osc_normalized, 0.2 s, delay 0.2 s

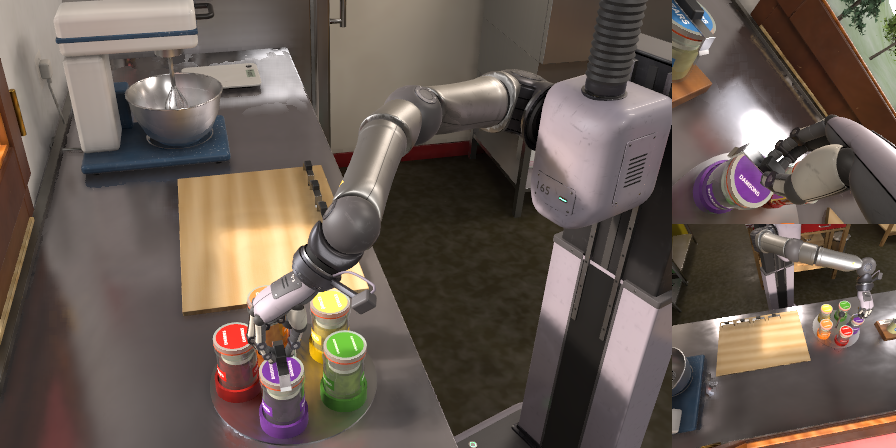R 664 53 1005, 0 0 -100, 94 -34 0, 9, tips 13 28 104, 20 50 105, 6 50 106, -8 36 47. Base. Camera 964 689 1658, -44 -72 -55, -85 52 0

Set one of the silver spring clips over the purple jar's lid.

[0.000, -0.001, -0.021, 0.000, 0.000, 0.000, 1.00, -0.006, -0.061, 0.018, 0.006, 0.034, 0.009, 0.000, 0.038, 0.012, 0.000, 0.000, 0.000, 0.000, 0.000, 0.000]
